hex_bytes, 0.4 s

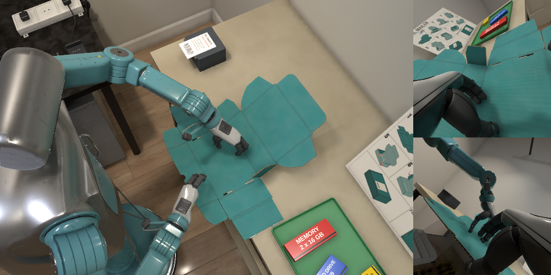R -100 1180 441, 26 75 61, 38 -66 64, 51, tips 16 13 124, 21 79 125, 4 79 125. L 5 1192 576, 0 100 0, -94 0 34, 50, tips 15 -13 125, 21 -78 126, 4 -78 125. Base. Camera 1209, -5 89 46, 100 6 0

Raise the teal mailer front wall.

76BA0F72F80080080098F7F881880280080080080080080080A8028028008008008358087F17FF800800800800800800800800800
